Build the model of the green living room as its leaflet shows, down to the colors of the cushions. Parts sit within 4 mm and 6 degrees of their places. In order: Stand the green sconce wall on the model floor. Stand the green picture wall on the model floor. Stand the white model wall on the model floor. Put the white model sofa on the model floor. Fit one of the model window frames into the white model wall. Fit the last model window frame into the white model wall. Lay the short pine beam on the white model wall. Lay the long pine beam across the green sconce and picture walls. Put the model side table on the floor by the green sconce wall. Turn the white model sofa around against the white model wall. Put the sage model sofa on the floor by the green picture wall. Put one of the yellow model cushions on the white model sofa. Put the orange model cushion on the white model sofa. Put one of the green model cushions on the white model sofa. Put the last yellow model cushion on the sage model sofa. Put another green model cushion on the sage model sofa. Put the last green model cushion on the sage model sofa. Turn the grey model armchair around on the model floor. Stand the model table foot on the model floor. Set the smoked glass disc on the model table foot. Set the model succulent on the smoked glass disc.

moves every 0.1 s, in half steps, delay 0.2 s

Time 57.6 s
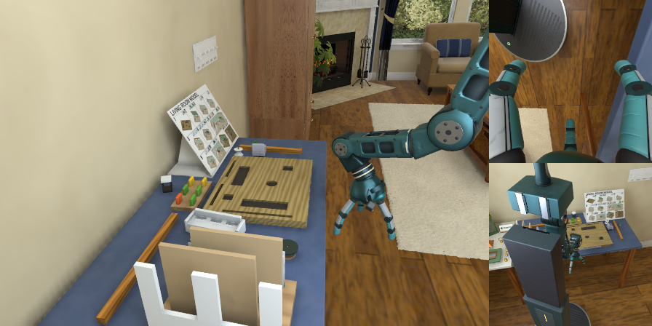C526 R578654452500600500427500568148t500416653i573542653m427542653e609569423

hold
R498498499502492501500t500506500i495497500m505497500
R500496497502478504500t500512500i490494500m510494500
R498492493501462506500t500511500i490494500m510494500
R491488488501448506500t500509500i491495500m509495500
R486484482502442507500t500506500i491495500m509495500
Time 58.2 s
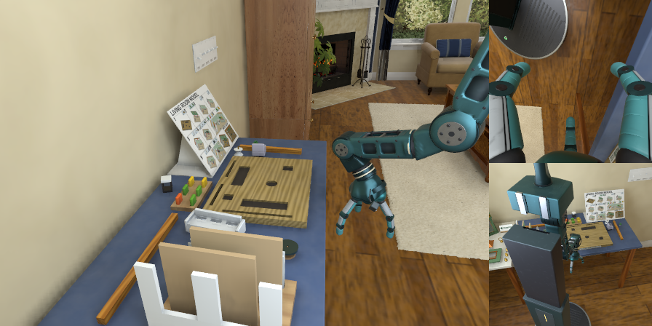C526 R577653451497600501417497555130t500427653i564537653m436537653e610570421

R483480474501440508500t500505500i491495500m509495500
R478476470499438507500t500505500i491495500m509495500
R476474469499438504500t500507500i491495500m509495500
R474472465499438504500t500508500i491495500m509495500
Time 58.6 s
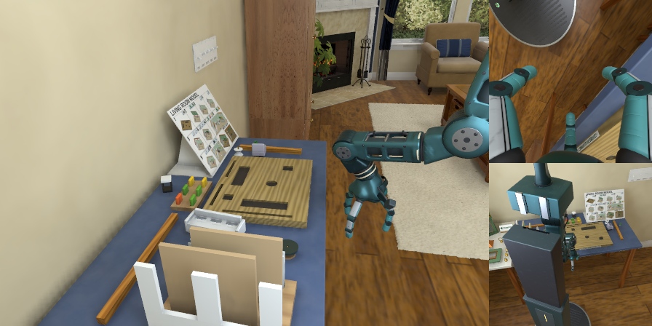C526 R573648446492600499401492512110t500434653i553531653m447531653e614571416

R474470462499438504500t500508500i490494500m510494500
R472468461499438504500t500508500i490494500m510494500
R471466459499438504500t500508500i490494500m510494500
R472464458500438503500t500508500i489494500m510494500
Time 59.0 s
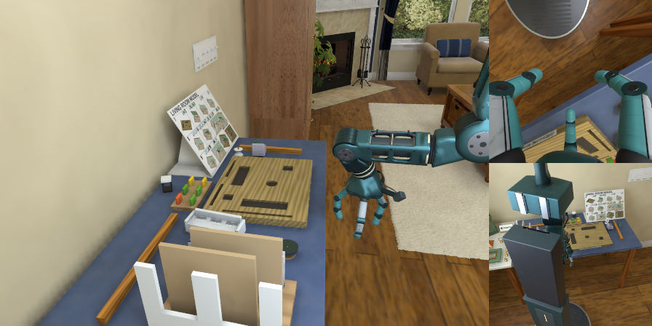C526 R568642439491599494405490470089t500442653i544525653m456525653e616571413

R472464458499438502500t500509500i489494500m511494500
R471464457499438502500t500512500i489494500m511494500
R471462457500438503500t500512500i494496500m510494500
R472462455499438504500t500513500i495497500m505497500
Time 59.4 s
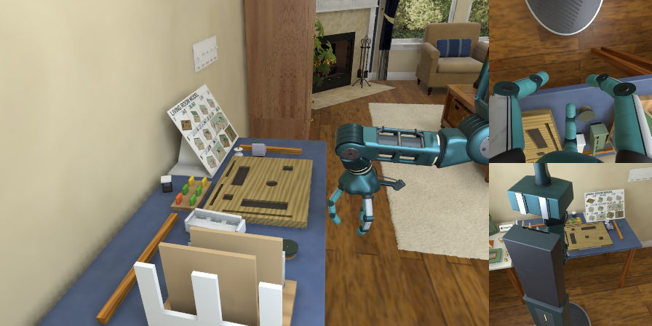C526 R562634429493599490430488430063t500453653i531518653m469518653e618572411

R470462454498438503500t500513499i496498499m504498499
R470460454500438503500t500504499i493496498m506496498
R470460454500438503500t500509497i485491494m514492494
R472460455502438501500t500501500i499500500m501500500
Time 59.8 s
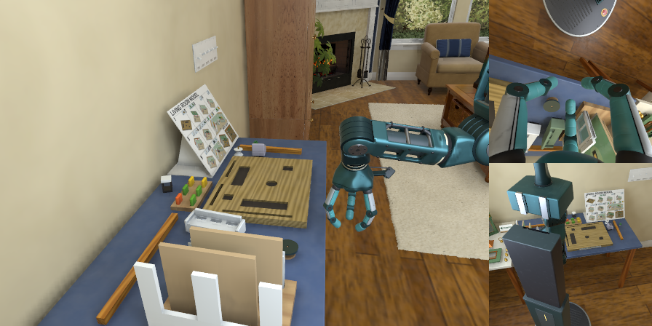C526 R555626419496599487471487405041t500469653i524514653m476514653e618572410

R470460454500438503500t500506499i496498499m504498499
R471460452500438503500t500500501i507504503m493504503
R471460452502438504500t500500501i505503502m495503502
R471460452502438504500
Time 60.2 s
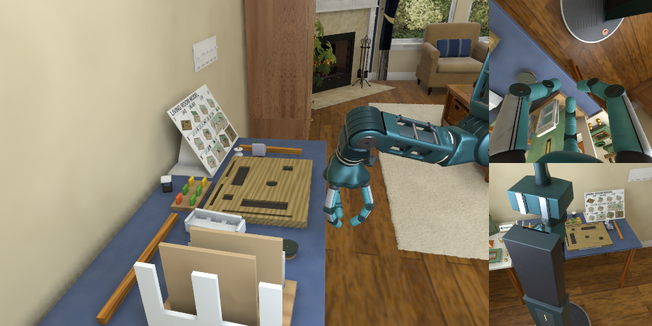C526 R549617409501599488518488402028t500474651i518510651m483510651e616571409

R471460452503438502500
R471460452503438502500
R473460451502438504500
R473458451503438505500
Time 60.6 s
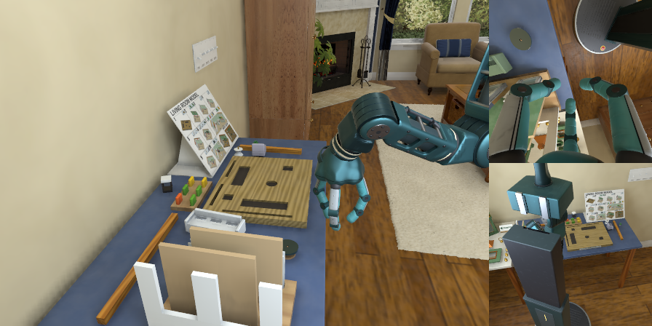C526 R543608398504600492562492422036t500473652i523513653m478513653e612571406

R474458452503438505500
R476462453505440504500
R476464456505442504500
R480470464502452504500
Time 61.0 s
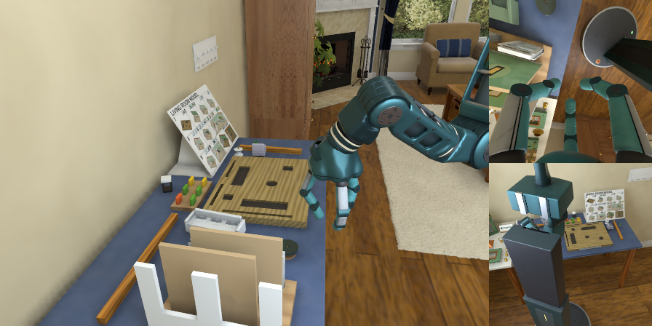C526 R537599387503600497591496459037t500473652i523513653m477513653e607570403

R485478473502466504500
R492486484500480503500
hold
hold
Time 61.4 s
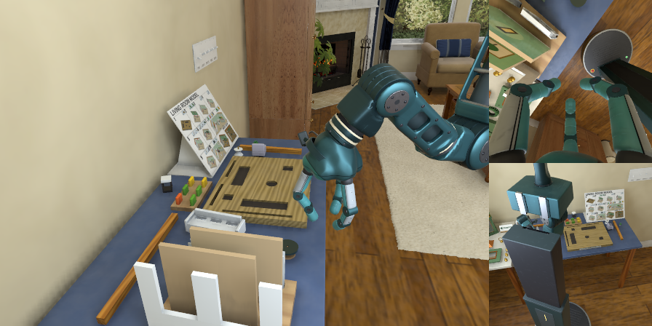C526 R533593380500600501600500491037t500473652i523513653m477513653e602569400

hold
B503500502
B512500509
B525500518
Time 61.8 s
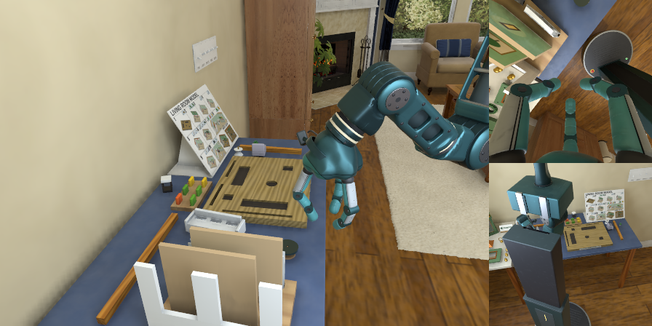C526 R533592380500600500600500492037t500473652i523513653m477513653e602569401

B537501526
B546501533
R492504504 B554502537
B559502542
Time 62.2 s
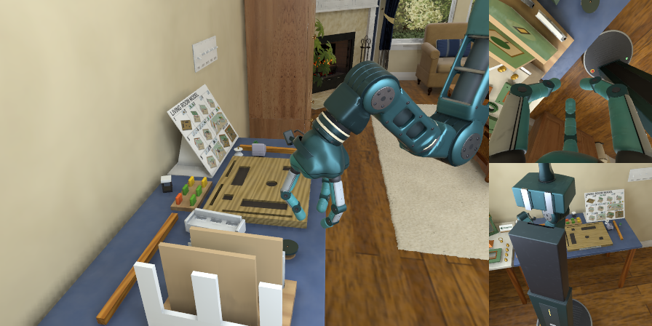C526 R525592381500600500600500498037t500473652i523513653m477513653e595569405

B562503544
B563503544
B562502541
B557502538
